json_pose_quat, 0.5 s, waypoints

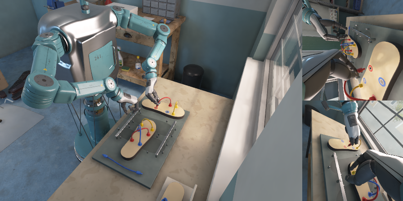R 398 -139 107, 0 0 -100, 77 64 0, 10, tips 15 29 124, 16 64 126, 6 44 74. L 485 12 94, 65 -1 -76, -3 100 -3, 0, tips 15 -39 125, 16 -55 126, 7 -44 67. Base. Camera 806 -745 817, -33 68 -65, 89 46 3
{"right": {"position": [0.398, -0.139, 0.107], "rotation": [0.000, 0.424, 0.906, 0.001], "gripper": 0.010, "thumb": [0.015, 0.029, 0.124], "index": [0.016, 0.064, 0.126], "middle": [0.006, 0.044, 0.074]}, "left": {"position": [0.485, 0.012, 0.094], "rotation": [0.345, -0.018, 0.938, -0.011], "gripper": 0.000, "thumb": [0.015, -0.039, 0.125], "index": [0.016, -0.055, 0.126], "middle": [0.007, -0.044, 0.067]}, "base": [0.000, 0.000, 0.000]}

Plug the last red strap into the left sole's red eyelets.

{"right": {"index": [0.016, 0.065, 0.126]}, "left": {"position": [0.470, 0.018, 0.087], "rotation": [0.479, -0.010, 0.877, -0.017], "thumb": [0.016, -0.049, 0.122], "index": [0.018, -0.046, 0.123]}}
